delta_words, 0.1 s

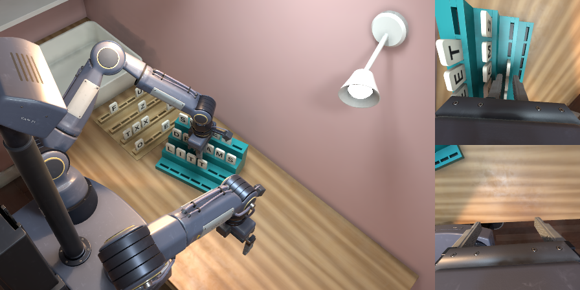R 97 1061 488, 0 100 0, 75 0 -67, 110. L 20 1198 856, 1 100 0, -47 1 -88, 21. Base. Camera 1342, 5 80 60, 100 -6 0

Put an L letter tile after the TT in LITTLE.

R right 0 tipaway 0 L left 35 up 23 away 32 ccw 3 tipleft 1 B500500500
